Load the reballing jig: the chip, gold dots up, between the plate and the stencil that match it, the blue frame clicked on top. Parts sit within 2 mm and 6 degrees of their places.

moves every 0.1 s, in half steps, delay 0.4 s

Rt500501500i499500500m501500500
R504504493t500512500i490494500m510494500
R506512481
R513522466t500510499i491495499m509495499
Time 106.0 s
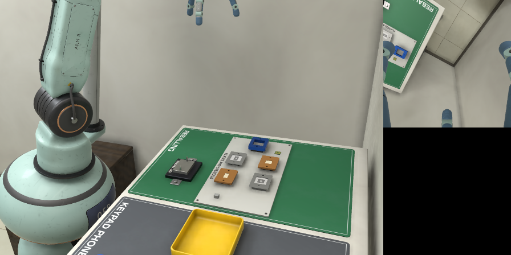C526 R509559541499600500535501594142t500418647i571541647m429541647e441515492

R518530451t500507499i491495499m509495499
R523540437t500506500i490495500m510495500
R529550425t500505500i490494500m510494500
R530552421499502499500t500506500i489494500m511494500
R531552420t500507500i490494500m510494500
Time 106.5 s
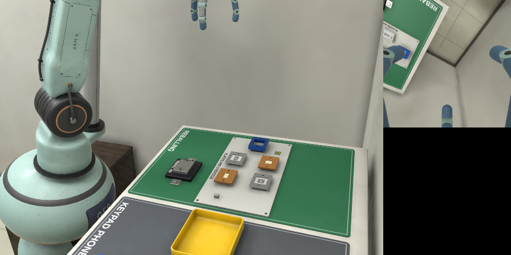C526 R511563536499600500535500594122t500431647i560534647m440534647e440515490

R531554417t500508500i490494500m510494500
R532554415t500508500i490494500m510494500
R532554415t500509500i491495500m509495500
R531554417t500509500i496497500m504497500
R531554420t500510500i497498500m503498500
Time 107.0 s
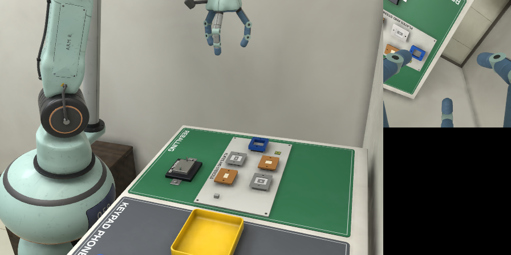C526 R519577515499600500536500593091t500441647i544526647m456526647e438514486

R533554418t500501500
R533554418t500506499i489494498m511494498
R531552420t500505500i499499500m501499500
R531554417499502499500t500505500
R531554420i501501500m499501500
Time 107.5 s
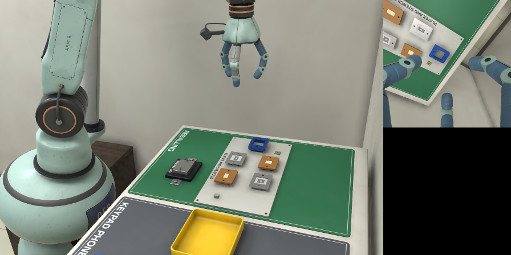C526 R528592493499600501536500593068t500455647i535520647m465520647e442516484

R529566428t500502500i502501500m498501500
R522578444
R513582466
R505574486
R501558496
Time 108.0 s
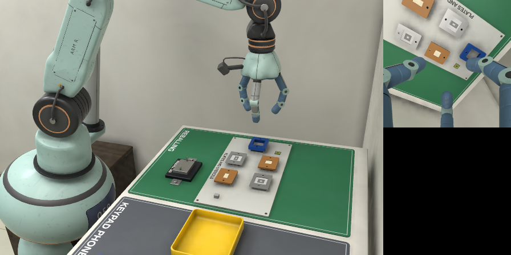C526 R537607470499600501537499593060t500460646i532518646m468518646e453520479

R500540500499502499500
R500522500
hold
R499502501
hold
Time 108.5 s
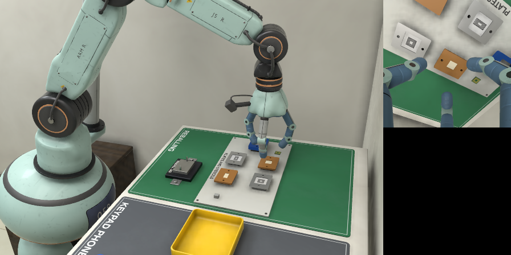C526 R540626464499600500537500593061t500461646i533519646m467519646e462526476

R500500500
R503506503
R506514505
R509524508
R509532508
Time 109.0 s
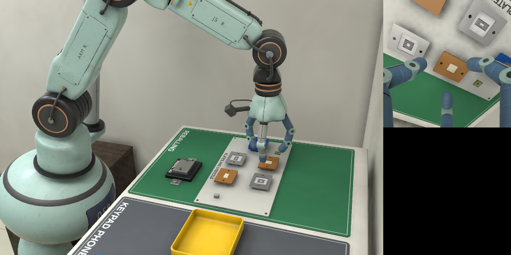C526 R540628464500600500537500593061t500461646i533519646m467519646e462526476

R506534505
R503530503
R500522500
R500514500
R500508500
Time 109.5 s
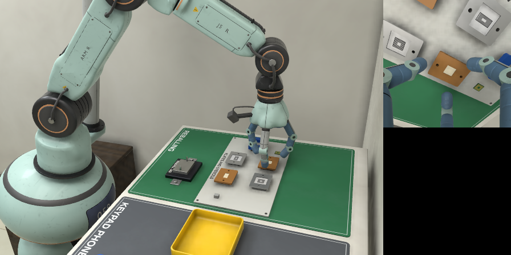C526 R541634466500600500537500593061t500461646i533519646m467519646e465528476

hold
hold
Rt500507500i496498500m504498500
Rt500510500
Rt500505500
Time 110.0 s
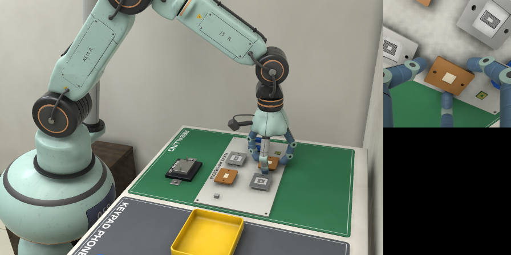C526 R541638466500600500537500593061t500461646i533519646m467519646e468530476

Rt500504500i496498500m504498500
Ri496498500m504498500
hold
Rt500502499i497498499m503498499
Rt500504498i495497498m505497498
Rt500504499
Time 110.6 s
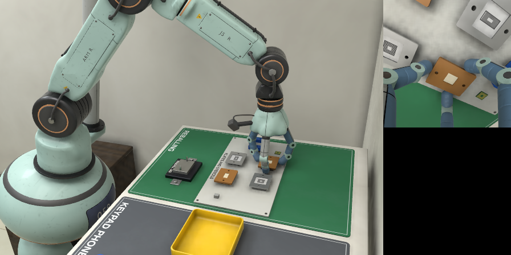C526 R541638466500600500537500593049t500469646i529517646m471517646e468530476

hold
Ri495498499m505498499
hold
hold
R500490500
R500478500
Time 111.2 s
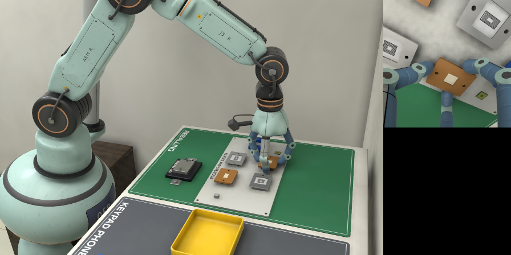C526 R541638466500600500537500593047t500471646i528516646m472516646e468530476

R493462499
R480454501
R450466500
R421484500
R407496500
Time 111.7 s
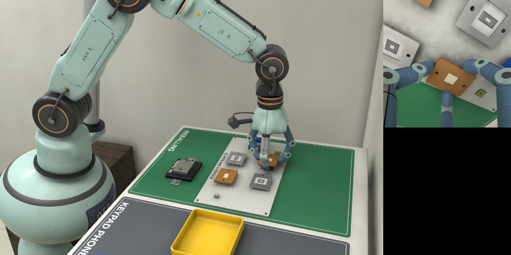C526 R541636466500600500537500593047t500471646i528516646m472516646e467529476

R404502501
R402504499
R404506501
R404506501
R405506499
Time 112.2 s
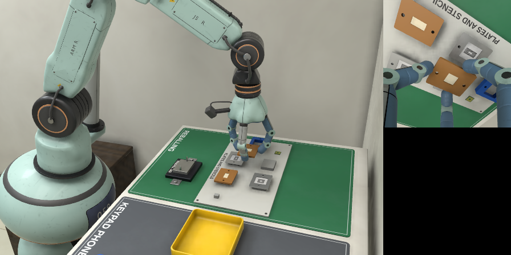C526 R526629466500600500537500593047t500471646i528516646m472516646e452520478

R418504500
R434502501
R453502500
R467502500t500502499i495499499m505499499
R484502499
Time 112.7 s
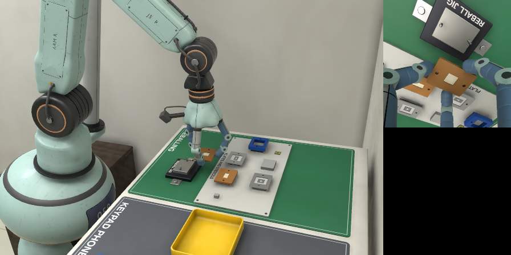C526 R499630465501600500537500593047t500471646i528516646m472516646e433513481

hold
hold
hold
R500502497
R500506497
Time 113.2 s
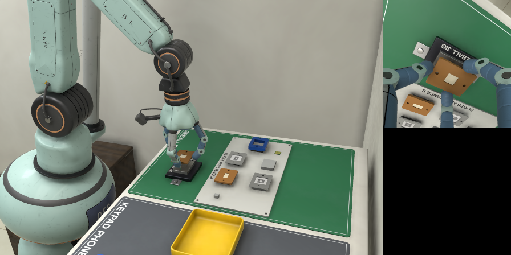C526 R487631465500600500538500593047t500471646i528516646m472516646e424511483

R500508497
R500508500
R500506500
R500504500
Rm506499499
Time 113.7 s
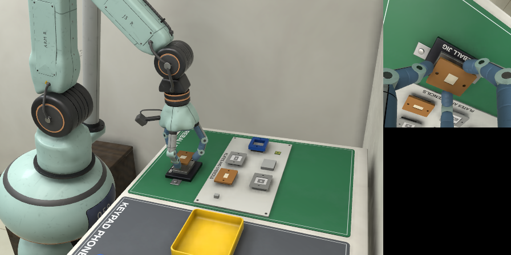C526 R487632465500600500537500593047t500471646i528516646m472516646e424511483

R500502500
hold
Ri494498498
Rm505498498
R500504500
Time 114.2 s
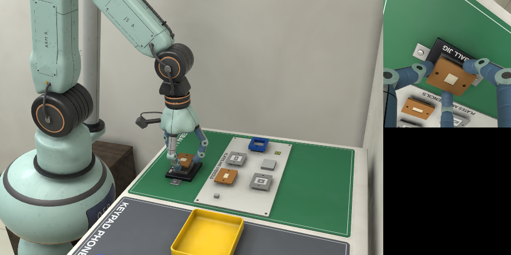C526 R487633465500600500537500593047t500471646i528516646m472517646e425512483

R500508500500502500500
R500510500
R500510500
R500510500
R500510500
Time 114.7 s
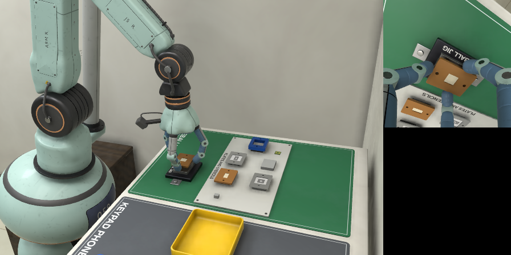C526 R487634465500600500537500593047t500471646i528516646m472517646e426512483

hold
R500502500
hold
hold
Rt500501500i497499499m503499499
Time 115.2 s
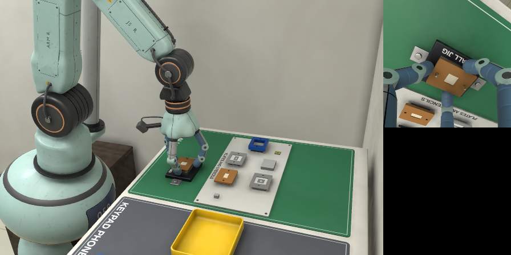C526 R487636465500600500538500592047t500471646i528516646m472517646e428512482

Rt500501500i500500501m501500500
Rt500498500i502501500m498501500
Rt500496500i503502500m496502500
Rm497502500
Rt500496500
Rt500496500
hold
R500492500
R500476500
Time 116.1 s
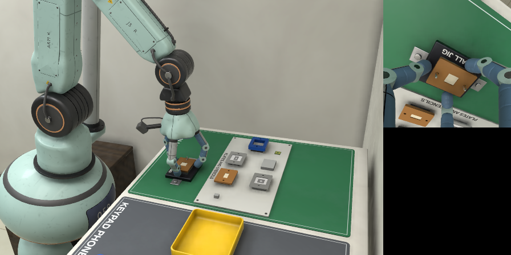C526 R487637465500600500538500592054t500467646i531518646m468519646e428512482

R500464500
R497460500
R499470501
R500486500
hold
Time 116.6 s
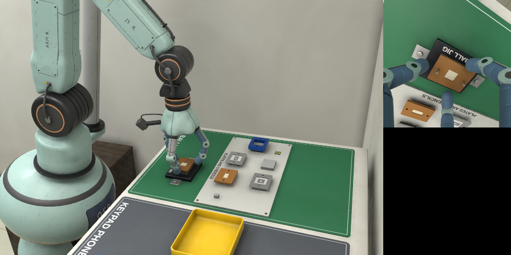C526 R487633465500600500538500592057t500464646i532518646m468519646e426512483

hold
hold
Rt500497501i502501501m498501501
Rt500486504i512507504m489506504
Rt500474504i526515504m475514504
Rt500462500i533519500m467519500
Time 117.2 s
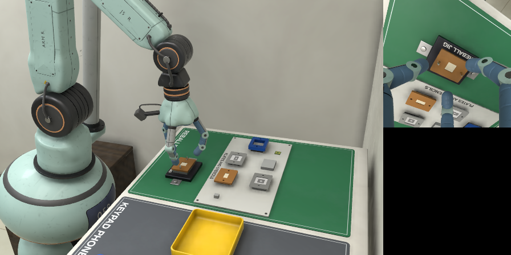C526 R487628465500600500538500592057t500463646i532518646m468519646e422511484

Ri528516496m471516496
Rt500480496m483510496
hold
hold
hold
hold
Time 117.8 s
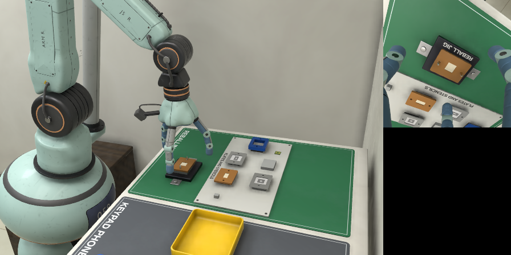C526 R487628465500600500538500592131t500426649i564537649m436537649e422511484

R511500502500508500500t500513500i489494500m510494500
R524500506500514500500
R537500510500516500500t500511500i490494500m509494500
R549500512500518500500t500507499i491494499m508495499
R561502516500518500500t500506500i490494500m509495500
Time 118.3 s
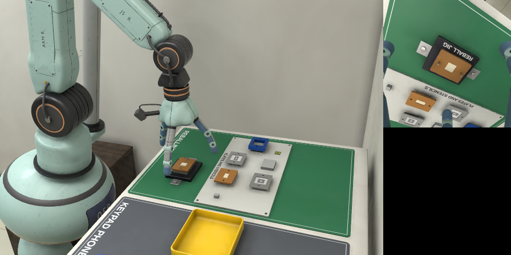C526 R487628465500600500538500592142t500417646i571541646m429541647e422511484

R570502519501518499500t500505500i490494500m509495500
R576500521501518499500t500506500i489494500m510494500
R576500521501518499500t500507500i489494500m510494500
R576500519500518497500t500508500i490494500m510494500
R574500520499516499500t500508500i490494495m510494498
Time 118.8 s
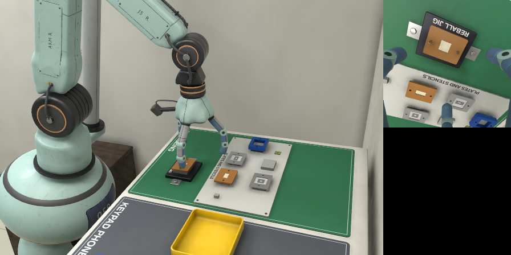C526 R498628468499600500552501585112t500434647i554531646m444532647e431513481

R574500520500516500500t500509500i490494491m510494494
R574502520501518499500t500509500i488493487m510494490
R574502520501518499500t500509499i490494490m511494488
R574500520501516499500t500512493i490495495m510494492
R573500519501516499500t500512489i491495498m510495495
